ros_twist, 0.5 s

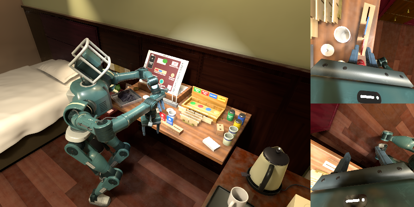R 454 -168 407, 0 0 -100, -94 -35 0, 74. L 497 79 405, 34 -24 -91, -59 -81 0, 22. Base. Camera 588 -1046 1239, -10 81 -57, 99 12 0

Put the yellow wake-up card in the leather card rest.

right_twist: {linear: {x: 0.000, y: 0.000, z: 0.000}, angular: {x: 0.00, y: 0.00, z: 0.00}}
right_gripper: {position: 0.074}
left_twist: {linear: {x: -0.032, y: 0.178, z: 0.028}, angular: {x: 0.00, y: 0.01, z: 0.06}}
left_gripper: {position: 0.019}
cmd_vel: {linear: {x: 0.000, y: 0.000}, angular: {z: 0.000}}
